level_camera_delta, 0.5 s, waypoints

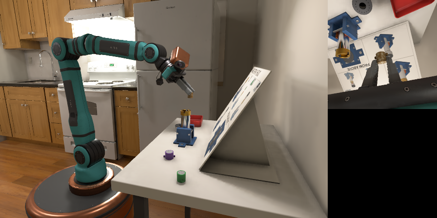R 104 113 821, 64 69 -35, 47 0 88, 20. Camera 285, 0 22 98, 100 2 0

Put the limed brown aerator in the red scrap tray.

R527573599501481500480
